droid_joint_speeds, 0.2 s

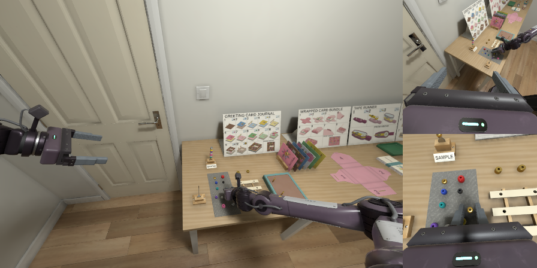R joints 39 57 -87 103 -2 -45 -90, 503 -226 18, 65 0 -76, -1 -100 0, 25. L joints 53 86 -34 110 -62 32 -116, 497 277 419, 39 -68 -62, -88 -47 -5, 110. Torso joints 812. Base. Camera 140 -11 734, 77 -11 -63, -14 -99 0

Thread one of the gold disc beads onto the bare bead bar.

[0.00, 0.00, 0.00, 0.00, 0.00, 0.00, 0.00, 1.00, 0.00, 0.00, 0.00, 0.00, 0.00, 0.00, 0.00, 0.00, 0.000, 0.000, 0.000, 0.00]
